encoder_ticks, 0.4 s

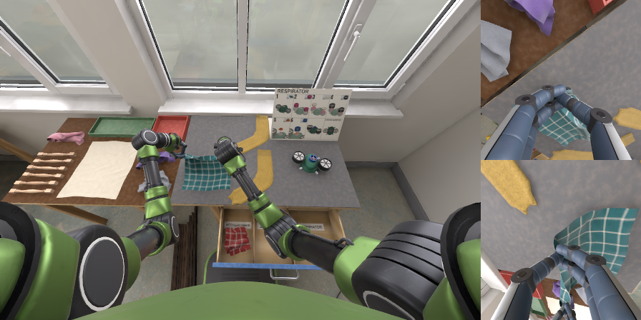R joints -35 16 93 -23 -58 -139, 594 98 878, 24 21 -95, -97 0 -25, 0, tips 0 -4 146, 12 2 147, -12 1 147. L joints 19 15 96 41 -83 125, 604 305 872, 12 -9 -99, 74 -65 15, 0, tips 0 2 143, 12 -1 146, -12 2 145. Torso joints 609. Base. Head 0 57. Camera 104 2 1601, 54 0 -84, 0 -100 0
1651,2226,3106,1782,1392,471,0,0,-4,146,12,2,147,-12,1,147,2261,2218,3137,2510,1108,3470,0,0,2,143,12,-1,146,-12,2,145,609,0,0,2048,2049,2699

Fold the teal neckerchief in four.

1672,2263,3050,1788,1427,460,0,0,23,129,12,-20,135,-12,-20,134,2250,2257,3077,2519,1135,3436,0,0,-19,130,12,17,136,-12,19,135,609,0,0,2048,2049,2699
